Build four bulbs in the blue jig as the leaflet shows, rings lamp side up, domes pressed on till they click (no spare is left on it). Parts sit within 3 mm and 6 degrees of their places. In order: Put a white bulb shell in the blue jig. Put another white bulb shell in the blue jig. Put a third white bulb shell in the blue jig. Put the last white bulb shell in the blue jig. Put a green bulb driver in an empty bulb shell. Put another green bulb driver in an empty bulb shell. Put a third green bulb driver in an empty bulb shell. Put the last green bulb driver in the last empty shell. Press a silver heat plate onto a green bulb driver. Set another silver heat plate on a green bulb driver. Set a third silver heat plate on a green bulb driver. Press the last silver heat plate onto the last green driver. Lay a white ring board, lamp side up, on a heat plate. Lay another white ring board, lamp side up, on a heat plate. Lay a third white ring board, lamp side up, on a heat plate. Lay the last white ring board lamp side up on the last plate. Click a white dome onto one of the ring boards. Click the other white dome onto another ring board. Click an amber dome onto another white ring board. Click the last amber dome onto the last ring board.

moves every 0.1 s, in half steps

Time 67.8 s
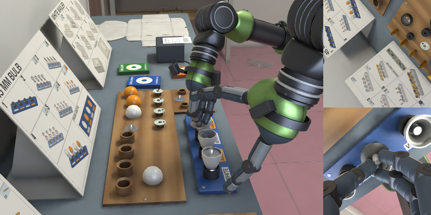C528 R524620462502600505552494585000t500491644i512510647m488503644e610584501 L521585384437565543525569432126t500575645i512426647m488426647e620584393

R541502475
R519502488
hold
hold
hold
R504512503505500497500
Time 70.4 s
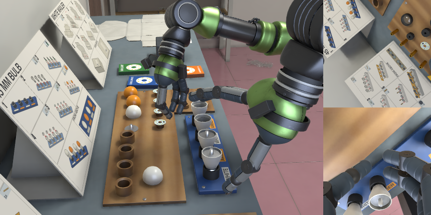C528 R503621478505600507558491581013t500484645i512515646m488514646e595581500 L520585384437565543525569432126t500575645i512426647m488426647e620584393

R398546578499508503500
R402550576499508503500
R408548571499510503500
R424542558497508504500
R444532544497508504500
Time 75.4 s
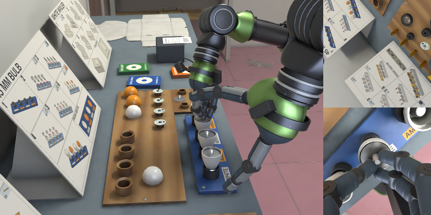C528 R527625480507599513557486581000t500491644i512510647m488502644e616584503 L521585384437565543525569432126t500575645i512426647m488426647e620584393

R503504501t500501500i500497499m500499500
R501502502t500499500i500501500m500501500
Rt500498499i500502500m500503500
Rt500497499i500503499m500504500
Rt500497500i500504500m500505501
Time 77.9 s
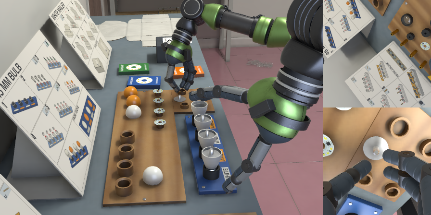C528 R514634542505600504577494564013t500484645i512515647m488515646e602582512 L521585384437565543525569432126t500575645i512426647m488426647e620584393

hold
hold
hold
R504520498
R503538496
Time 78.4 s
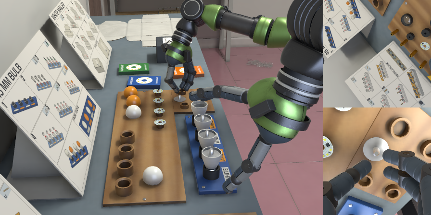C528 R514636542505600504577494564013t500484645i512515647m488515646e602582512 L521585384437565543525569432126t500575645i512426647m488426647e620584393

R503544496
R502532499t500504500i500495499m500497500
R502518499i500494499m500496500
R502508499t500505500m500496500
Rt500505500i500495500m500496500
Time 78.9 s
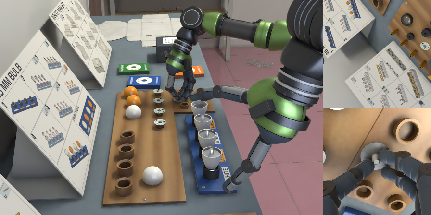C528 R514642542505600504577494564005t500488645i512511646m488511646e602582512 L521585384437565543525569432126t500575645i512426647m488426647e620584393

Rt500502500i500501500m500496500
Rt500499500m500496500
R502498499m500496500
R504482494500498500500t500501500i500499500m500498500
R507462483500496500500t500504499i500497499m500499499
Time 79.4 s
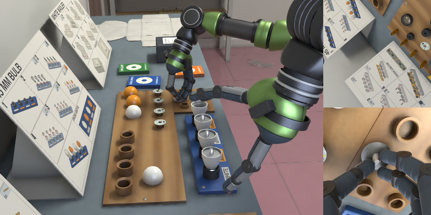C528 R514640541505600504577494564003t500489646i512512647m488507646e602582512 L521585384437565543525569432126t500575645i512426647m488426647e620584393

R514444457500492500500t500508497i500494498m500497498
R522436428500490500500t500509496i500493497m500496498
R529434405500488500500t500507497i500492497
R532436394498490501500
R534442389498490501500
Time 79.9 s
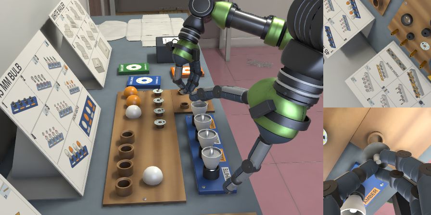C528 R519627524504600505572494569000t500492644i512512647m488503645e609583507 L521585384437565543525569432126t500575645i512426647m488426647e620584393

R534446389498490501500i500491497
R533456392500488500500
R531466397499490498500
R526486418499490498500
R518500442497492499500
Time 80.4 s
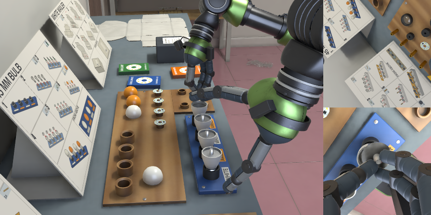C528 R525619502504600505566494575000t500492644i512511647m488503645e618584504 L521585384437565543525569432126t500575645i512426647m488426647e620584393

R511506468
hold
hold
R501500502
hold
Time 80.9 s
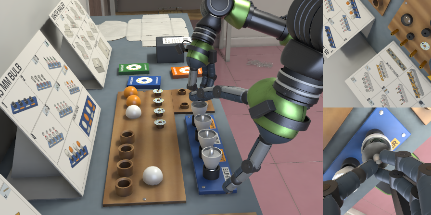C528 R526620500504600504565494576000t500492644i512511647m488503645e619584504 L521585384437565543525569432126t500575645i512426647m488426647e620584393

hold
hold
R502500499504500500500
R502498499510500497500
R501498497514500497500
R501498497514500497500
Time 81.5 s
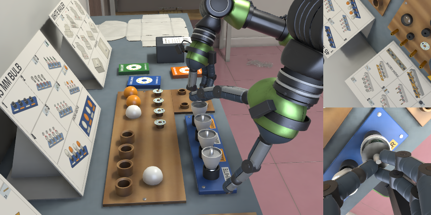C528 R526620500505599510565489575000t500492644i512511647m488503645e618584504 L521585384437565543525569432126t500575645i512426647m488426647e620584393

hold
hold
hold
hold
R503510501
R503522501t500505498i500490496
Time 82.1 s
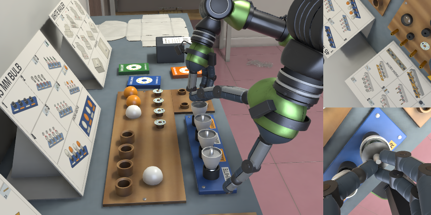C528 R526621499506599513565487575000t500492644i512511647m488503645e618584504 L521585384437565543525569432126t500575645i512426647m488426647e620584393

R503528501
R501524502
R501518502
R501510502t500504499i500493497
Rt500501500i500498499
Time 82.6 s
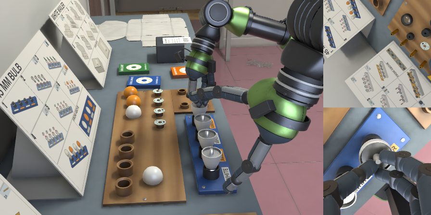C528 R526626500506599513565487575000t500492645i512511647m488503644e619584504 L521585384437565543525569432126t500575645i512426647m488426647e620584393

R503502501t500499500i500501500m500501500
Rt500498499i500502500m500503500
Rt500497500i500503500m500504501
Rt500497500i500503500m500505501
R502494499
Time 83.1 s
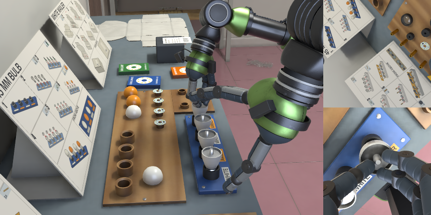C528 R526626500506599513565487575005t500488645i512515647m488507645e619584504 L521585384437565543525569432126t500575645i512426647m488426647e620584393

R502476499t500497500i500500499m500506501
R502460499i500499500
R502464499m500505501
R503480501t500498501
Rm500503501
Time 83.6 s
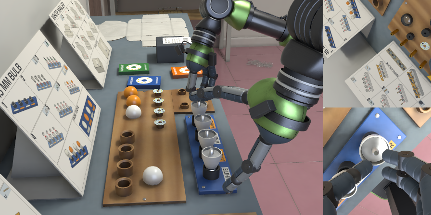C528 R526621500505599513565487575011t500485645i512514647m488513646e618584504 L521585384437565543525569432126t500575645i512426647m488426647e620584393

hold
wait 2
R502498499t500491503i500509503m500509503
Rt500472505i500528505m500528505
Rt500457503i500547502m500547502
Rt500451497i500549497m500549497
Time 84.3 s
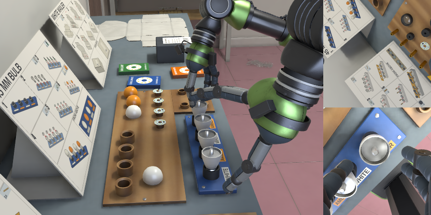C528 R526620500506599513565487575078t500452651i512547652m488547652e618584504 L521585384437565543525569432126t500575645i512426647m488426647e620584393

Rt500464495i500535495m500536495
hold
Ri500507498
Rm500502499
R500500504t500504499i500497499m500496499
R491502518498502501500t500512500i500489500m500488500
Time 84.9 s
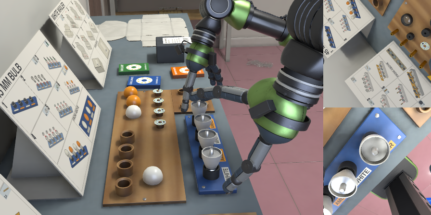C528 R526620500506599513565487575126t500425646i512573647m488574647e618584504 L521585384437565543525569432126t500575645i512426647m488426647e620584393

R479506538496504502500m500489500
R465514564495506503500t500511500i500490500m500489500
R452520587494508505500t500511499i500490499m500489499
R444526602494510505500t500511499i500490499m500489499
R442528607494510505500t500511500i500490500m500489500
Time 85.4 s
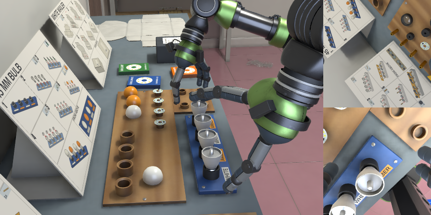C528 R518624513504600508568491572093t500444645i512555647m488554646e611584505 L521585384437565543525569432126t500575645i512426647m488426647e620584393

R442530607494510505500t500512498i500488499m500487497
R442530607494510505500t500513494i500488495m500487493
R442530607494510505500t500512489i500488491m500487488
R441530606494510505500t500513486i500487485m500488487
R445528601494508505500t500511490i500489489m500489491
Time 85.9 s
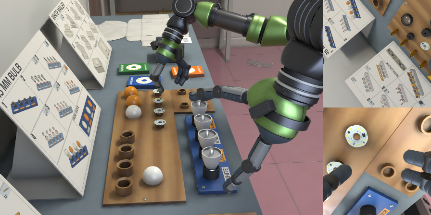C528 R504631537501600502574497567054t500463635i512536638m488534635e596581513 L521585384437565543525569432126t500575645i512426647m488426647e620584393

R448526593494508505500t500511494i500490493m500490495
R460522576496508504500t500499500i500501501m500502500
R470516557496508504500t500505498i500496499m500497499
R485508532t500502499i500498499m500499500
Rt500505498i500496498m500496499
